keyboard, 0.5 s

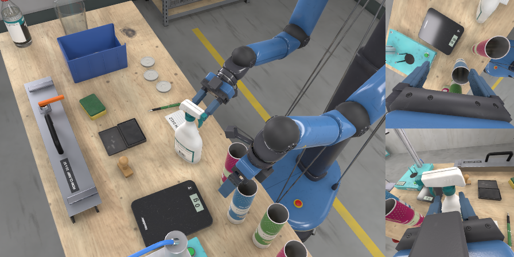R 61 845 688, -63 44 -64, -72 0 70, 44. L 158 802 428, -26 96 1, 70 18 69, 94. Camera 1955, 4 80 59, 100 -5 0

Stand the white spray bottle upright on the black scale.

R> a21 f5 s19 q2
